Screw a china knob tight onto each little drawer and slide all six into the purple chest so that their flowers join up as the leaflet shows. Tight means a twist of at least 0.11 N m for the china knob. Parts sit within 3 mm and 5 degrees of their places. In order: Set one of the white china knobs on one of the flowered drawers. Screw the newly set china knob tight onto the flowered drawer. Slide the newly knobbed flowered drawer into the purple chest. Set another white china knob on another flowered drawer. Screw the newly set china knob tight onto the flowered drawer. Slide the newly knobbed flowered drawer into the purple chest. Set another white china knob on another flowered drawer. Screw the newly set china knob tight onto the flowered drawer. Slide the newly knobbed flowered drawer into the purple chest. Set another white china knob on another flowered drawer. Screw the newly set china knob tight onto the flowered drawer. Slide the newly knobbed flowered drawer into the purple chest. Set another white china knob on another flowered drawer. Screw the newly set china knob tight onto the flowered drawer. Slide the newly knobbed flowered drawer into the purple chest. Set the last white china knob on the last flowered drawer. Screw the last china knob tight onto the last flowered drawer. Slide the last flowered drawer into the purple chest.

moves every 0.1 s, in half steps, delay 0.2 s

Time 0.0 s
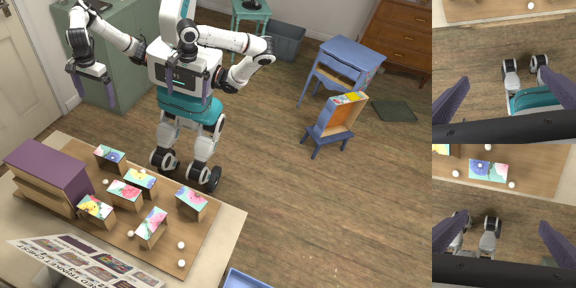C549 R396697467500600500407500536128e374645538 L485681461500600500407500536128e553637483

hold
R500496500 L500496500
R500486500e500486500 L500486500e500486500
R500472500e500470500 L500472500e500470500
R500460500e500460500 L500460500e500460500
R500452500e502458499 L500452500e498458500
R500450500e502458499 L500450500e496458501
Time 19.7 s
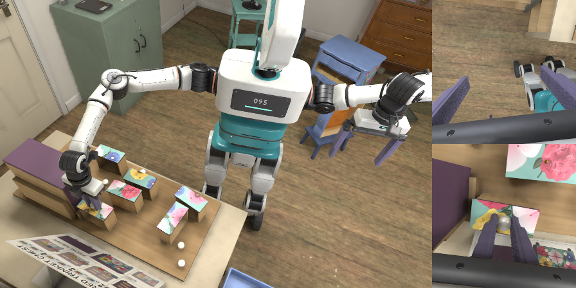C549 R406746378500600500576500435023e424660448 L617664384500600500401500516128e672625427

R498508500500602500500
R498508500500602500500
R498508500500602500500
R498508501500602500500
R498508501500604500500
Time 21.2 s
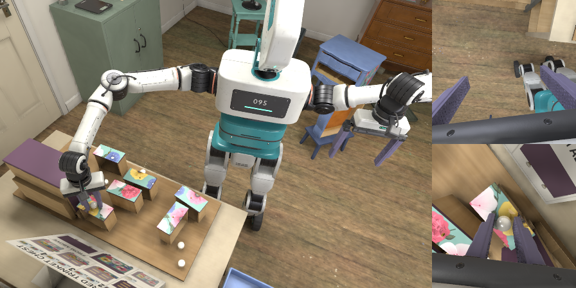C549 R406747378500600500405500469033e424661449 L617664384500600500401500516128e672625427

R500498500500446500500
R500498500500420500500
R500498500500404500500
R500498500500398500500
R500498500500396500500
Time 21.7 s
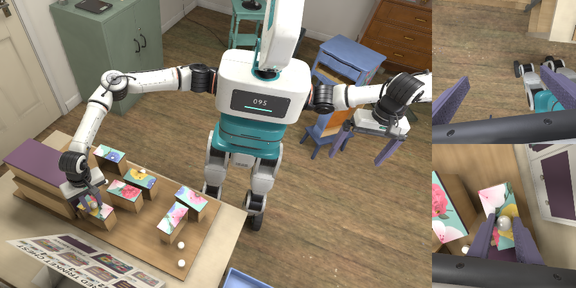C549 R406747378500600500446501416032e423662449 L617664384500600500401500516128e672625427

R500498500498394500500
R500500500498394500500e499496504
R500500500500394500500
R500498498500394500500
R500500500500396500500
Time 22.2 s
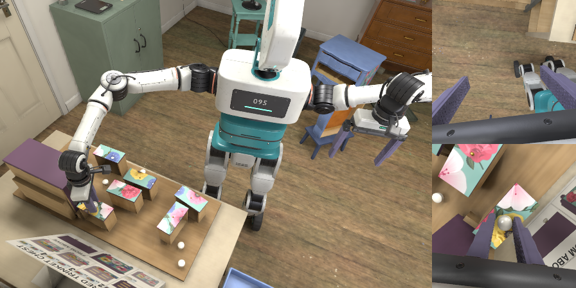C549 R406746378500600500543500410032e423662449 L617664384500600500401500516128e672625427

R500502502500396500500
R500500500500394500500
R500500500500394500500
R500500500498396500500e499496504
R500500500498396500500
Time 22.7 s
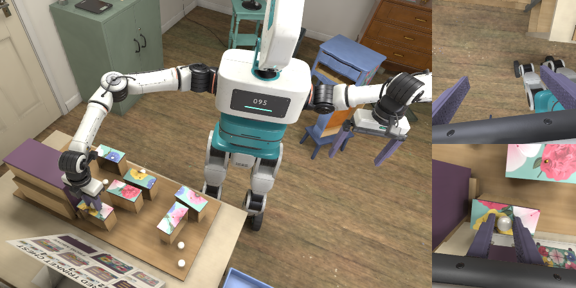C549 R406746378500600501598500478032e423664450 L617664384500600500401500516128e672625427

R500500500500394500500
R500502500500394500500
R500500500500396500500
R500498500500396500500
R500500500500396500500
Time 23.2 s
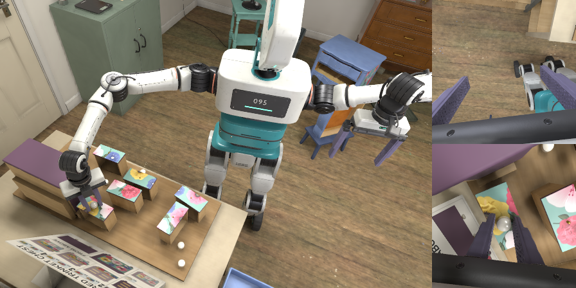C549 R406746378500600500570500571032e423664450 L617664384500600500401500516128e672625427

R500502500500396500500e501498496
R500500500500394500500
R500498498500394500500
R500500502500394500500
R500502500500400500500
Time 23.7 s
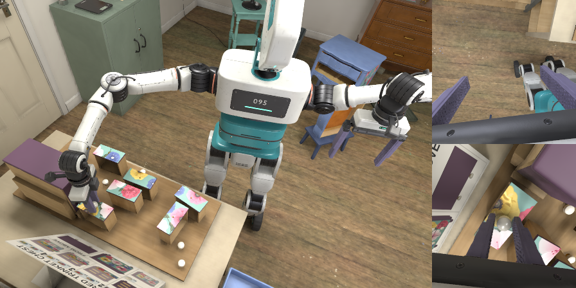C549 R406746378500600500477500597032e423665450 L617664384500600500401500516128e672625427

R500502500500420500500
R500500500500444500500
R500500502500472500500
hold
hold
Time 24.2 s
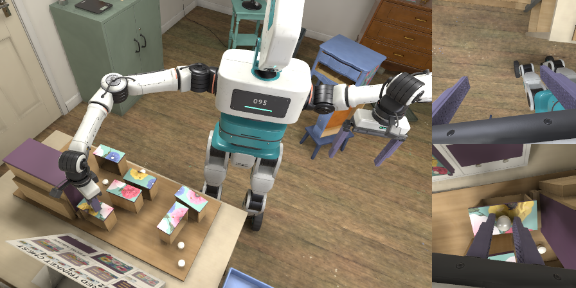C549 R406746378500600500423500563032e423665450 L617664384500600500401500516128e672625427

R500500500500500502468
hold
hold
hold
hold
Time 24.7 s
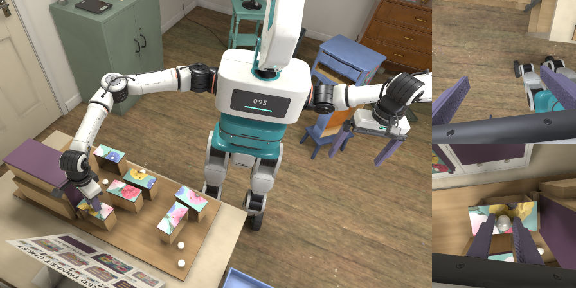C549 R406746378500600500422500563024e423665451 L617664384500600500401500516128e672625427

hold
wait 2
R500502500500516500500
R500506500500536500500e501496494
R500506500500566498500
R500506500500592498500
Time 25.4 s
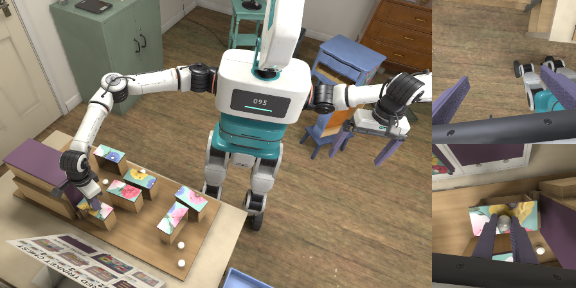C549 R406746378500600500428500570023e423665451 L617664384500600500401500516128e672625427

R500506500500604500500
R500506500500608500500
R500506500500608498500e502494499
R500506500500608500500
R500506500500608500500
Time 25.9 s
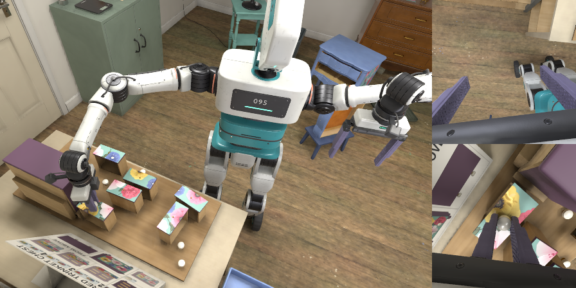C549 R406746378500600500510500599023e423664450 L617664384500600500401500516128e672625427

R500506500500606500500
R500506500500606500500
R500506500500608500500
R500506502500608500500e500494498
R500506502500606500500
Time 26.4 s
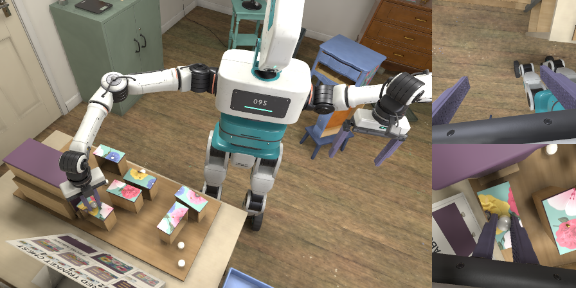C549 R406746378500600500594500533023e423664450 L617664384500600500401500516128e672625427

R500506500500606500500
R500506500500608500500
R500506500500608500500
R500506500500608500500
R502506500500608500500e500496498
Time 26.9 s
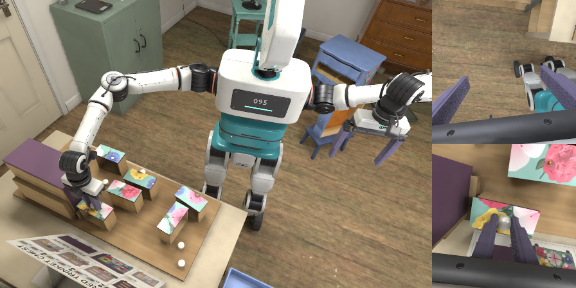C549 R406746378500600500584500445023e423663449 L617664384500600500401500516128e672625427

R502506500500606500500
R502506500500606500500
R500506500500608500500
R500506500500608500500e501496496
R502506500500606500500
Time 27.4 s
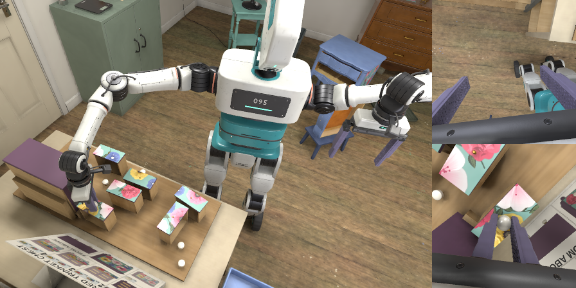C549 R406746378500600500486500401023e423663449 L617664384500600500401500516128e672625427

R502506500500606500500
R500506500500604500500
R500506498500586500500
R500506498500560500510e502494499
R500506500500532500509
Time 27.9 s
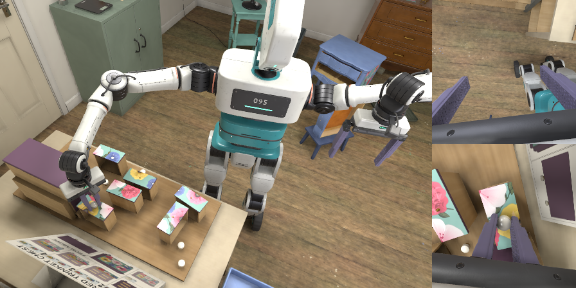C549 R406746378500600500411500454023e423662449 L617664384500600500401500516128e672625427

hold
R500506498500502500500
R500500498500496500500
R500498500500474500500
R500498500500446500500
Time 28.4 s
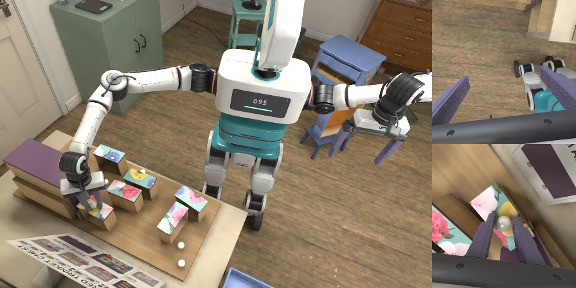C549 R406747378500600500406500467032e424661449 L617664384500600500401500516128e672625427

R500498500500420500500
R500498500500404500500
R500498500498396500500
R500498500498394500500
R500498500500396500500e500498498
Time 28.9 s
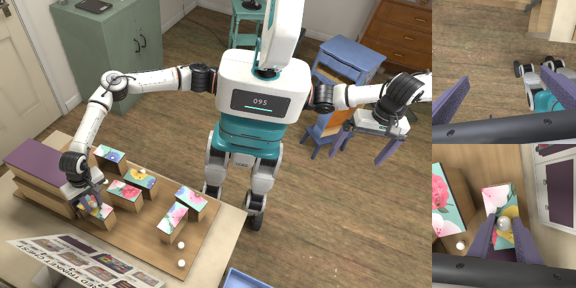C549 R406747378500600500447500415032e423662449 L617664384500600500401500516128e672625427

R500500500500396500500
R500500498500394500500
R500500502500394500500
R500498500500394500500
R500500500500396500500
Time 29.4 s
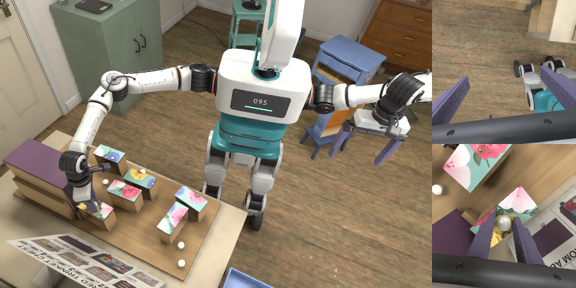C549 R406746378500600500544500410032e423663449 L617664384500600500401500516128e672625427

R500500498498396500500e500500502
R500500500498394500500
R500500500500394500500
R500502500500396500500
R500502500500396500500e500498498
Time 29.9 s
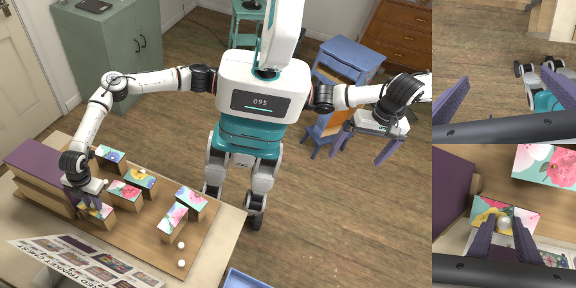C549 R406746378500600500600500490032e423664450 L617664384500600500401500516128e672625427

R500500500500394500500
R500498500500394500500
R500500500500396500500
R500500500500396500500
R500500500500396500500
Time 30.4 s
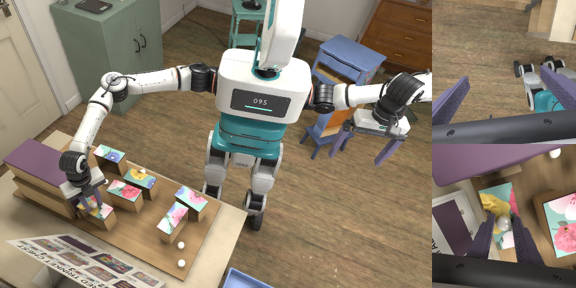C549 R406746378500600500553500585032e423664450 L617664384500600500401500516128e672625427

R500500500500394500500e500500498
R500500502500394500500
R500500500500396500500
R500500500500400500500
R500500500500420500500
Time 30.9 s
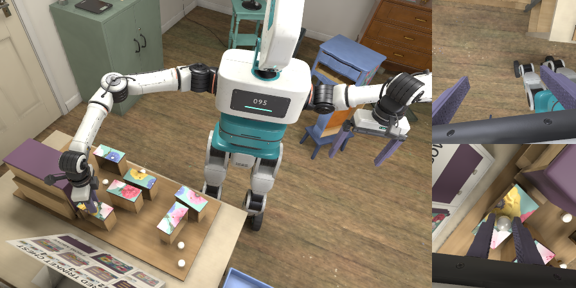C549 R406746378500600500456500590032e423665450 L617664384500600500401500516128e672625427

R500500500500444500500
R500502502500470500500
Re500494498
R500500500
R500498498500502500468
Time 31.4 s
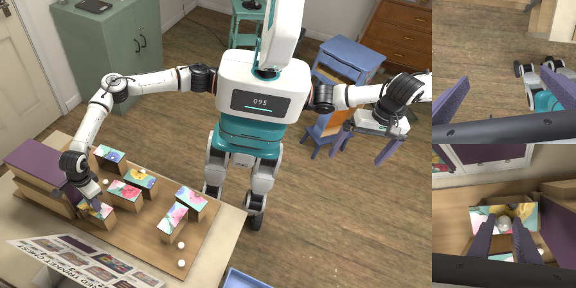C549 R406747378500600500421500561032e423665450 L617664384500600500401500516128e672625427

hold
hold
hold
hold
hold
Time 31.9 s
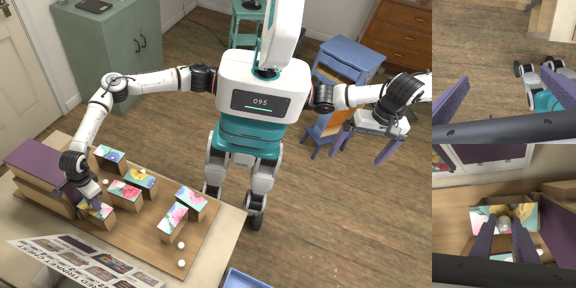C549 R406746378500600500421500562023e423665450 L617664384500600500401500516128e672625427

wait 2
R500504500500514500500
R500506500500536500500
R500506500500566500500
R500506500500594500500
R500506500500606500500
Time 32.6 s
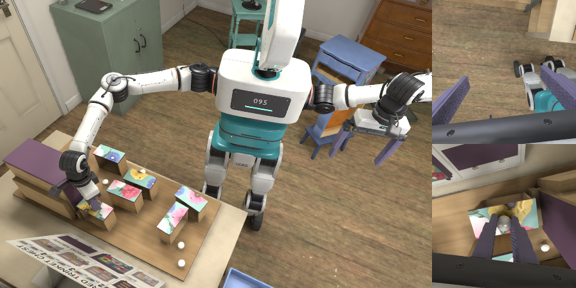C549 R406746378500600500449500586023e423665450 L617664384500600500401500516128e672625427

R500506500500608500500
R500506500500608500500e501496496
R500506500500608500500
R500506500500608500500
R500506500500608500500
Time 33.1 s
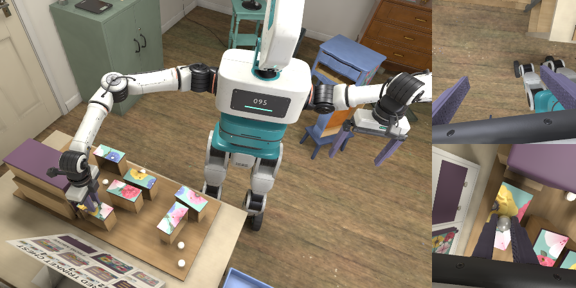C549 R406746378500600500548500588023e423664450 L617664384500600500401500516128e672625427

R500506500500608500500e501496496
R500506500500608500500
R500506500500608500500
R500506500500608500500
R500506500500608500500
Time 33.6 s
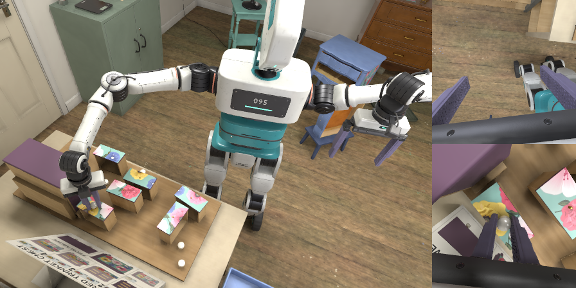C549 R406746378500600500599500515023e423664450 L617664384500600500401500516128e672625427

R500506500500608500500e502494500
R500506500500608500500
R500506500500608500500
R500506500500608500500
R500506500500608500500
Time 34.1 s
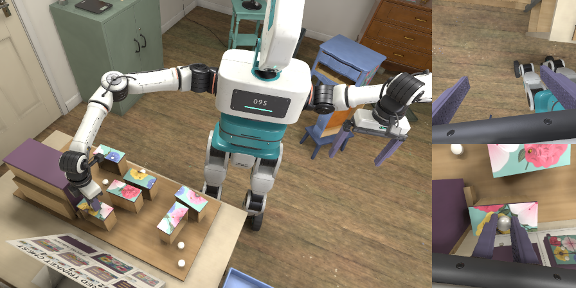C549 R406746378500600500555500417023e423663449 L617664384500600500401500516128e672625427

R500506500500608500500e501494502
R500506500500608500500
R500506500500608500500
R500506500500610500500
R500506500500610500500
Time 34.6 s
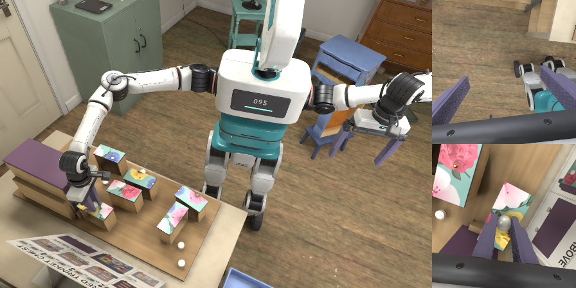C549 R406747378500600500467500406023e423662449 L617664384500600500401500516128e672625427

R500506500500604500500e500496498
R500506500500584500500
R500506500500562500510
R500506500500534500509
hold
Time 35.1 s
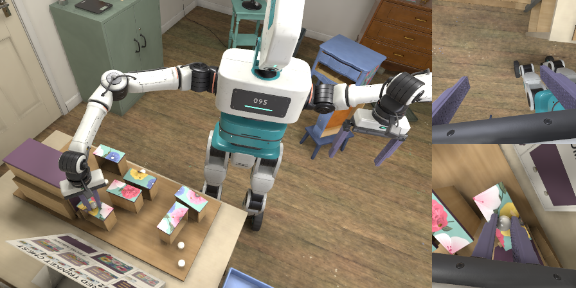C549 R406747378500600500407500463023e423661449 L617664384500600500401500516128e672625427

hold
hold
hold
R500500500500496500500
R500498500500474500500
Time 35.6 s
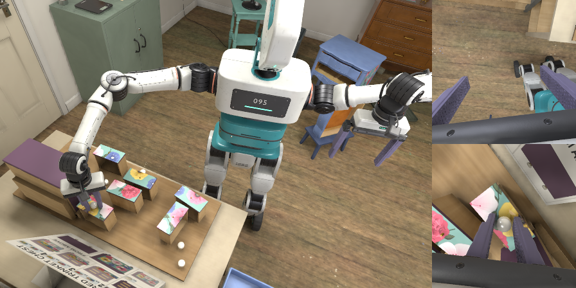C549 R406747378500600500406500467032e423662449 L617664384500600500401500516128e672625427

R500498500500446500500
R500498502500420500500
R500500502500404500500
R500500500498398500500e500496502
R500498498498396500500
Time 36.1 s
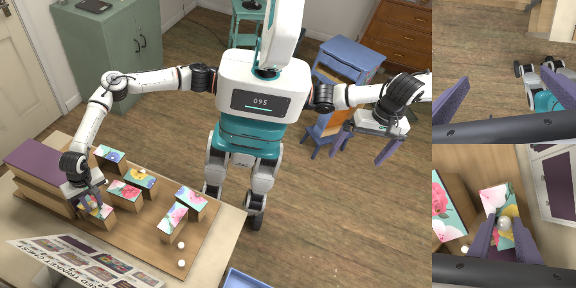C549 R406747378500600500447500415032e423662449 L617664384500600500401500516128e672625427

R500496498500394500500
R500498500500394502500
R500500500500394500500
R500500502500396500500
R500500500500396500500
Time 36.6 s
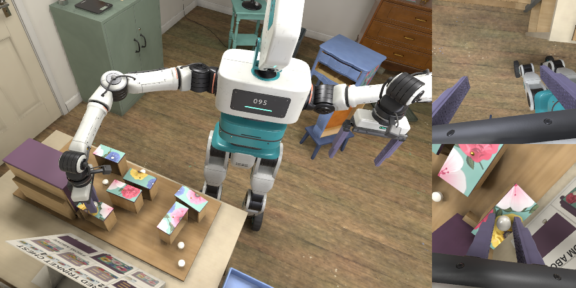C549 R406746378500600500535500406032e423663450 L617664384500600500401500516128e672625427

R500500500500394500500
R500500498500394500500e501498502
R500502500500396500500
R500500500500396500500
R500500500500394500500
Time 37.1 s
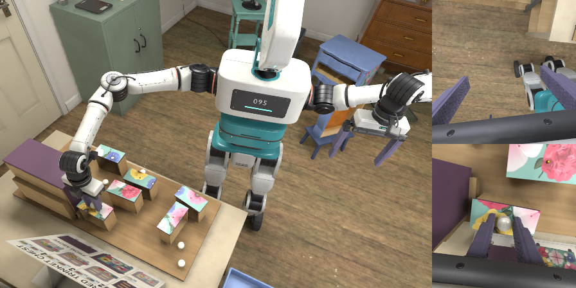C549 R406747378500600500598500479032e423663450 L617664384500600500401500516128e672625427

R500500500500394500500
R500500500500396500500e500496498
R500500500500396500500
R500500500500394500500
R500502502500394500500
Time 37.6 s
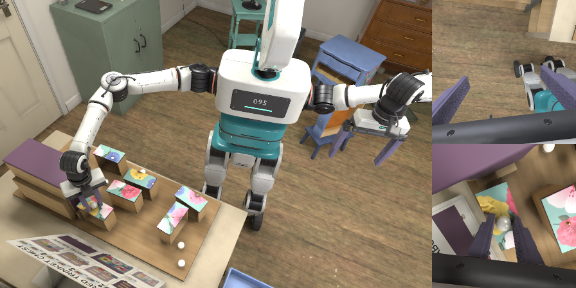C549 R406746378500600500569500572032e423664450 L617664384500600500401500516128e672625427

R498500500500396500500
R500500500500396500500
R500500500500396500500
R500500500502394500500e503494497
R500500500502398500500
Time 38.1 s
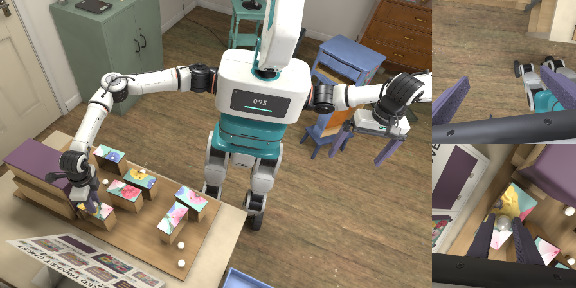C549 R406747378500600500476500597032e423665451 L617664384500600500401500516128e672625427

R500498498500420500500
R500500500500446500500
R500500500500472500500
hold
hold
